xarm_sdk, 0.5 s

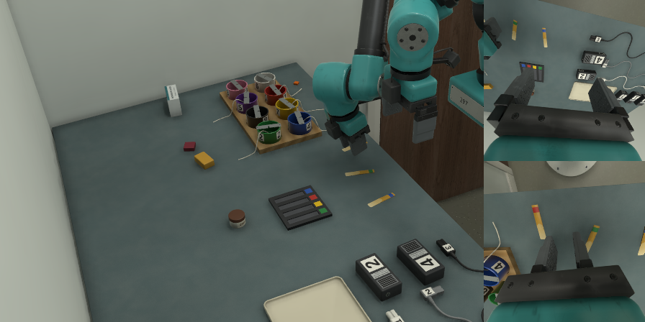R 542 -49 848, -26 -3 -96, -12 99 0, 30. L 554 182 1048, 0 0 -100, 0 100 0, 94. Camera 1116 1032 1712, -22 -78 -59, -94 34 -10
right.set_servo_cartesian([541.9, -48.9, 848.2, -179.9, -15.4, -172.9])
right.set_gripper_position(268)
left.set_servo_cartesian([553.7, 182.1, 1048.0, -180.0, 0.0, 180.0])
left.set_gripper_position(850)

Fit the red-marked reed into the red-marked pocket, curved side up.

right.set_servo_cartesian([532.6, -57.1, 845.3, -179.9, -15.4, -173.4])
right.set_gripper_position(205)
